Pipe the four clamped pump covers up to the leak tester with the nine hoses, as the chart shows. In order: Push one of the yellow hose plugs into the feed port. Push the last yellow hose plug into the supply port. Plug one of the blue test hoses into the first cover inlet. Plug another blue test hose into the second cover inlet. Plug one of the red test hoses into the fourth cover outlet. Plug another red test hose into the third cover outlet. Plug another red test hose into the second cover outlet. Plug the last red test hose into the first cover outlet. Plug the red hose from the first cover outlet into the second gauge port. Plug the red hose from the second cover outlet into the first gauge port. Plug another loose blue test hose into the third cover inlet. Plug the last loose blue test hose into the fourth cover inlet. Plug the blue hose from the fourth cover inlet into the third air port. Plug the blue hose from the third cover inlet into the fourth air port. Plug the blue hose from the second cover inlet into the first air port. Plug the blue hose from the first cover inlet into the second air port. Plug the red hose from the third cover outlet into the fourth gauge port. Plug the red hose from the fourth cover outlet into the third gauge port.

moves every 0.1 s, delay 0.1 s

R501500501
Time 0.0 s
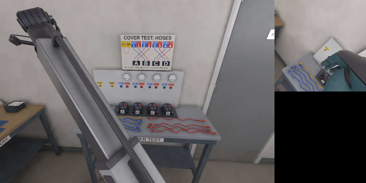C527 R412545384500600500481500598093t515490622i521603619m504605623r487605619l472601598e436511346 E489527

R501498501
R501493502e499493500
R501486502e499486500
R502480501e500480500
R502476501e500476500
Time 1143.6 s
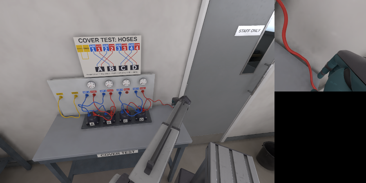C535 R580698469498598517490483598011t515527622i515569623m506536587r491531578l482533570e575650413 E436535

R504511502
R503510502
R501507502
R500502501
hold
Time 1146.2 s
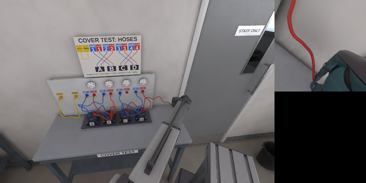C535 R580695467498599517490483598000t522540622i522558622m506536587r491531578l482533570e574646410 E436535

R493486490500502500500
R491482484500503500500
R490482478500504500500
R492485469500505500500
R494490461500505500500
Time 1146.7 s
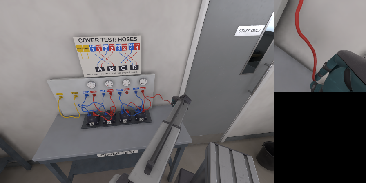C535 R577688461499598517494483598000t522540622i522558622m506536587r491531578l482533570e570641403 E436535

R495494457500506500500
R496497456500506500500
R498499458500506500500
R500501460499506500500
R502504465499505500500
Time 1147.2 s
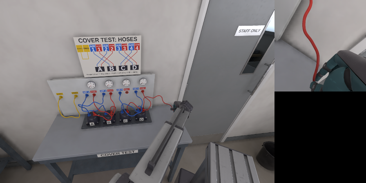C535 R575686439501598518505482598000t522539622i522557621m506536587r491531578l482533570e563638382 E436535

R504507469499504500500
R505510471500504500500
R504512473499504500500
R501513479499503500500
R498514485499503500500
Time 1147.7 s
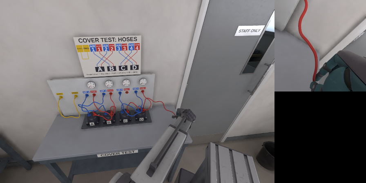C535 R577689424502598518513482598000t522539622i522557622m506536587r491531578l482533570e561641366 E436535

R495514491498502500500
R493513496
R492513499498501500500
R492513500498501500500
R492513501
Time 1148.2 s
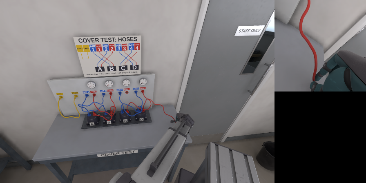C535 R576698418502599515517485597000t522539622i522557622m506536587r491531578l482533570e559647363 E436535

R492513501499500500500
R491512501498501500500
R492509501
R495505500
hold
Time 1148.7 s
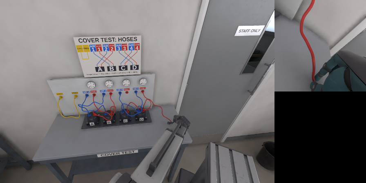C535 R572704418502599512518488598000t522539622i522557621m506536587r491531578l482533570e555652365 E436535

R499500500
hold
hold
hold
hold
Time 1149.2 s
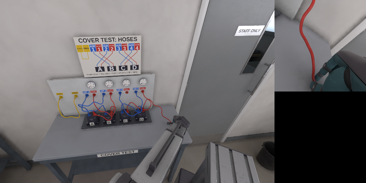C535 R572705418502599512518488598000t522539622i522557621m506536587r491531578l482533570e555652365 E436535

Rt492488500i493510501
R499498500t491482499i491515501
Rt490481499i490517501
R499498500t498492500i497507501
R499498500t501500500i500499500
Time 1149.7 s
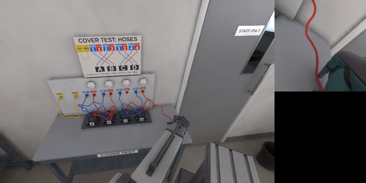C535 R572705418502599512518488598013t514525621i515570623m506536587r491531578l482533570e555652365 E436535

R499497499t503504501
R499494499
R499488499
R499478498
R500470496
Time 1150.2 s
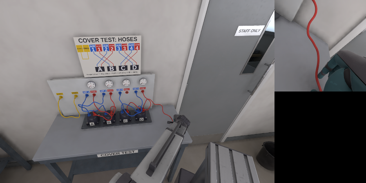C535 R572702418502599512518488598012t515526622i515569623m506536587r491531578l482533570e555650364 E436535

R500465496
R499465496
R499470497
R499477497
R499487499
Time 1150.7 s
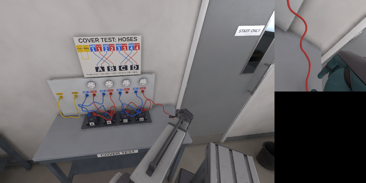C535 R572685416502599512518488598012t515526622i515569623m506536587r491531578l482533570e555636362 E436535

R499495500
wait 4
R499500500
hold
R499500500
hold
hold
R499497500504503502500t500501500
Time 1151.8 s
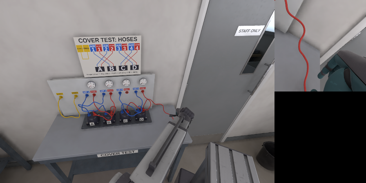C535 R572683416502599512518488598012t515526622i515569623m506536587r491531578l482533570e555634362 E436535

R500495500509507504500
R502492502514512507500t501514496i502487498m500499498r500499498l501499499
R504491505518515510500t500501500i500501500m501500500r500500499l501500501
R507491510520518512500t500501500i500499500m500501500r499500500
R510492515521519513500t501515495i502486496m500500498r500500498l501500499
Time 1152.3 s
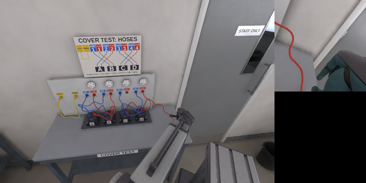C535 R573680418495595530535473590000t516534620i516562622m506536586r491531577l482532569e554637357 E436535

R512492519520520513500t500498501i500503501m500500501r500500501l500500501
R512494520519519512500t500501500i500501500m500500501r500500499
R508496513512512508500t499489503i499510502r500500501
hold
hold
